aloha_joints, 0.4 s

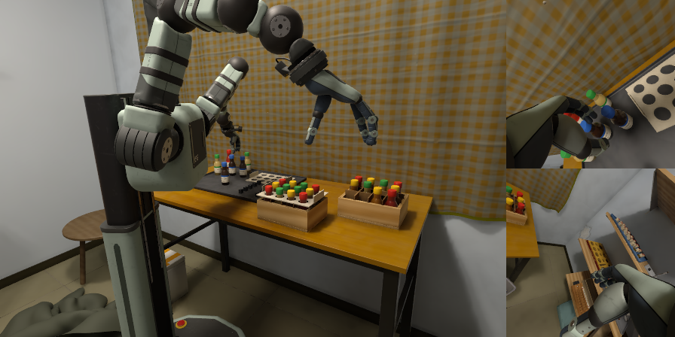R joints 166 -15 -45 110 -47 -25 0, 470 -306 379, 0 0 -100, 100 0 0, 81, tips 13 -10 103, 18 89 104, 3 90 105, -11 90 102. L joints 147 35 -94 116 -38 12 3, 124 659 160, 1 -1 -100, -22 -98 0, 34, tips 13 -16 104, 20 -62 105, 6 -63 105, -8 -34 55. Torso joints 676. Base. Camera 377 -825 472, -11 96 -27, 99 10 -4
[2.560, 0.616, -1.634, 2.027, -0.669, 0.215, 0.045, 0.42, 0.013, -0.016, 0.104, 0.020, -0.062, 0.105, 0.006, -0.063, 0.105, -0.008, -0.034, 0.055, 2.897, -0.256, -0.789, 1.923, -0.822, -0.435, 0.003, 1.00, 0.013, -0.010, 0.103, 0.018, 0.089, 0.104, 0.003, 0.090, 0.105, -0.011, 0.090, 0.102, 0.676, 0.000, 0.000, 0.000]

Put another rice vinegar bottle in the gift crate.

[2.643, 0.815, -1.824, 1.776, -0.695, 0.130, 0.164, 0.43, 0.013, -0.016, 0.104, 0.020, -0.063, 0.105, 0.006, -0.063, 0.105, -0.008, -0.034, 0.055, 2.894, -0.256, -0.789, 1.923, -0.821, -0.433, 0.002, 1.00, 0.013, -0.010, 0.103, 0.018, 0.089, 0.104, 0.003, 0.090, 0.105, -0.011, 0.090, 0.102, 0.677, 0.000, 0.000, 0.000]
